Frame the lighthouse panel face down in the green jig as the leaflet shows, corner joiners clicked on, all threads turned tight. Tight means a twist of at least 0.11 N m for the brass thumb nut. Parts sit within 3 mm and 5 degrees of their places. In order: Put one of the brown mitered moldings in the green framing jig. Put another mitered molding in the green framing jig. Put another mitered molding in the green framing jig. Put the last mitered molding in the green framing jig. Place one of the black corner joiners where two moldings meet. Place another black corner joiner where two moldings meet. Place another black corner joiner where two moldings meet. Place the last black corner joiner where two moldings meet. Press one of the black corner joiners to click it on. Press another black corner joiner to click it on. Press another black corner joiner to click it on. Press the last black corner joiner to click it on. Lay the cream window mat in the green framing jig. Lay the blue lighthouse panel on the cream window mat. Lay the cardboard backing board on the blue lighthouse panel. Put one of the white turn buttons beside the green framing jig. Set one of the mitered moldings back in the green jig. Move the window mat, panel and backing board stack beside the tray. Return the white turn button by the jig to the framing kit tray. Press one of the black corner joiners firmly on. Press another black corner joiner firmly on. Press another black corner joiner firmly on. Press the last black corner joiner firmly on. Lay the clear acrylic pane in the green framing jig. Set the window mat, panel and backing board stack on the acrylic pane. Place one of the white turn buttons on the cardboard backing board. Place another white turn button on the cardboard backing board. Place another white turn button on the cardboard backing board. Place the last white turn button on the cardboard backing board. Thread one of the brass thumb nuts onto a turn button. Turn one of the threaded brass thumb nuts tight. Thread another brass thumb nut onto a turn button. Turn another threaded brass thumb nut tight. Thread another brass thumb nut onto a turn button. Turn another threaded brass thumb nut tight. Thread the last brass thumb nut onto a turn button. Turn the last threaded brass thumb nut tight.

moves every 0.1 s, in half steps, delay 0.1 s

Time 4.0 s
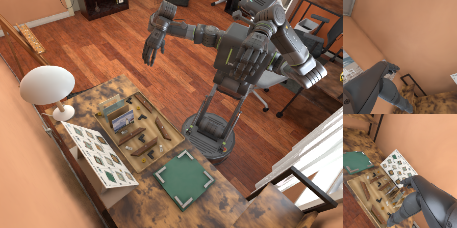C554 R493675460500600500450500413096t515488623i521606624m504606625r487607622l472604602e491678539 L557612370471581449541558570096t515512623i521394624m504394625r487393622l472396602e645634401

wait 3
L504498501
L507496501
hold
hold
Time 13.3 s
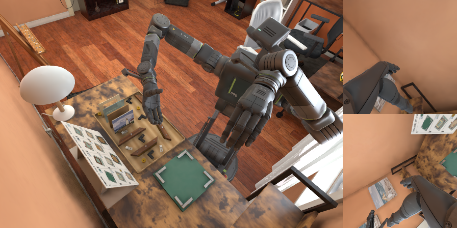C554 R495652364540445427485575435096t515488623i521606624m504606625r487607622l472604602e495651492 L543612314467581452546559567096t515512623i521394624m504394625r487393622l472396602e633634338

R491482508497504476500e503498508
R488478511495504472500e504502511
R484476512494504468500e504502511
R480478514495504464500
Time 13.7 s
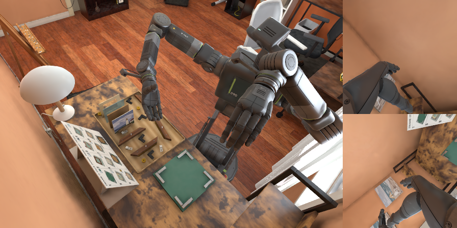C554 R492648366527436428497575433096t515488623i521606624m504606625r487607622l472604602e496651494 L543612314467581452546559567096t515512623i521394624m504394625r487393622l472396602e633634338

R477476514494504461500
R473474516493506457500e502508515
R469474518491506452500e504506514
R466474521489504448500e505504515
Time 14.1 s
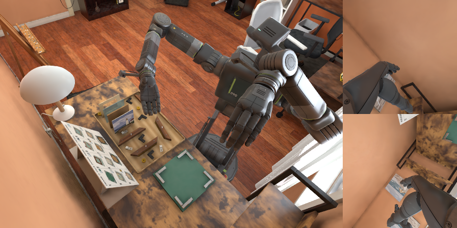C554 R485643369504428430517569430096t515488623i521606624m504606625r487607622l472604602e496652496 L543612314467581451546559567096t515512623i521394624m504394625r487393622l472396602e633634338

R465478522489504445500e504510517
R462478525486504443500e504512517
R459480525486504440500e503514518
R455484527486504437500e504514517
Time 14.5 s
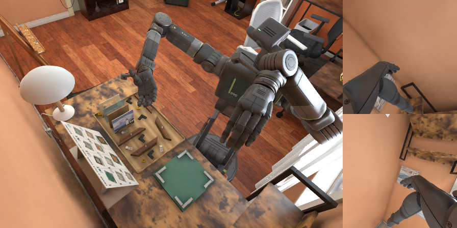C554 R476639374477427436537554424096t515488623i521606624m504606625r487607622l472604602e497653499 L543612314467581452546559567096t515512623i521394624m504394625r487393622l472396602e633634338

R454488529483504435500e504514517
R452494530481504430500e504516517
R451498532480502429500e504514517
R453504533478502428500e504516517
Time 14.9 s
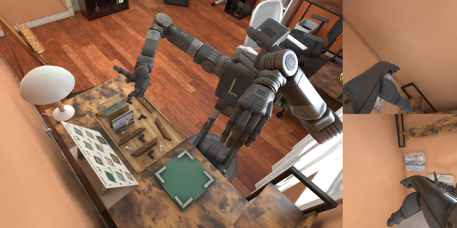C554 R465638380443438445553523419096t515488623i521606624m504606625r487607622l472604602e498656502 L543612314467581451546559567096t515512623i521394624m504394625r487393622l472396602e633634338

R454512531477502426500e502520515
R457516528476500424500e502520515
R458524527475500422500
R462530525473500421500
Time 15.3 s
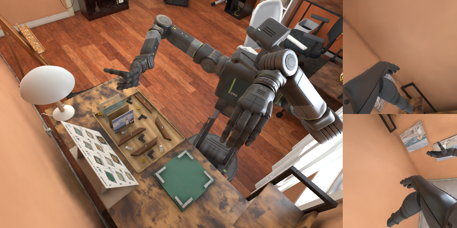C554 R454642386418467453555481418096t515488623i521606624m504606625r487607622l472604602e498660505 L543612314467581451546559567096t515512623i521394624m504394625r487393622l472396602e633634338

R469536523473500418500
R474540520473498418500
R481544515472498420500e499526507
R487550512472498417500e498530506
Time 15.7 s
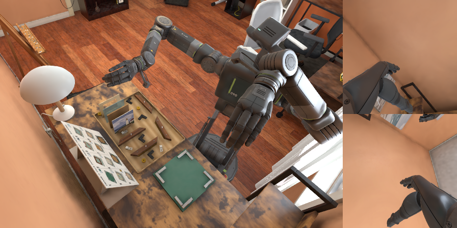C554 R447652391411508455533441426096t515488623i521606624m504606625r487607622l472604602e499662507 L543612314467581451546559567096t515512623i521394624m504394625r487393622l472396602e633634338

R495550509472498417500e499526507
R499542510469500420500e500522506
R502534510466504420500e499526504
R502520513463508420500e497532503
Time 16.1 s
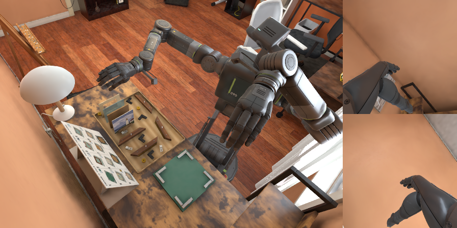C554 R446664393430548447486418445096t515488623i521606624m504606625r487607622l472604602e499669509 L543612314467581452546559567096t515512623i521394624m504394625r487393622l472396602e633634338

R502512515463512420500e494536498
R509508514466514423500e492534493
R522510506472512425500
R537514498478508428500
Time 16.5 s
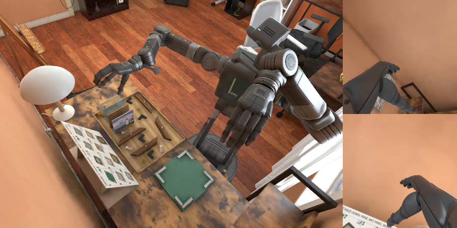C554 R448667395456565438439428467096t515488623i521606624m504606625r487607622l472604602e497676508 L543612314467581451546559567096t515512623i521394624m504394625r487393622l472396602e633634338

R549516490484502430500e487524481 Le499498502
R554522486493500438500e484516478
R547534488503500447500e485512474
R531554495517504459500e486512477
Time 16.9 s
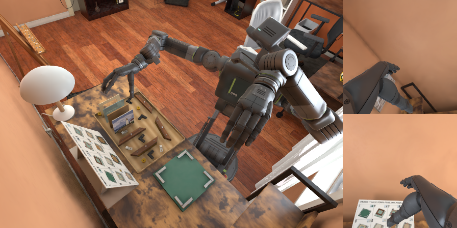C554 R458672393483573433415455473096t515488623i521606624m504606625r487607622l472604602e495680504 L543612314467581451546559567096t515512623i521394624m504394625r487393622l472396602e633634338

R511568502526508470500e487508478
R501570508531510482500e488504477
R495570512535510488500e489502480
R494564516535510491500e490500481
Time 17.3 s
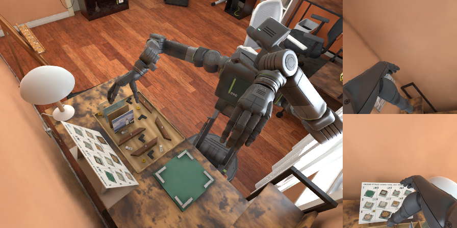C554 R460686394495585448407478472096t515488623i521606624m504606625r487607622l472604602e493682500 L543612314467581451546559567096t515512623i521394624m504394625r487393622l472396602e633634338

R497556516531510492500e492498482
R500550518529510494500e492494482
R501544520529508494500e493494486
R500538521528508495500e493494486
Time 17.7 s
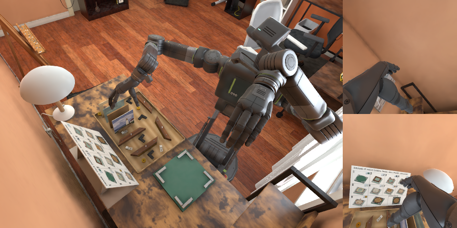C554 R459700399498595470404491475096t515488623i521606624m504606625r487607622l472604602e491681495 L543612314467581451546559567096t515512623i521394624m504394625r487393622l472396602e633634338

R501530520527506497500e493494483
R501526520524506497500e495494488
R501520517521506497500e495496488
R501518517518506500500e495492488
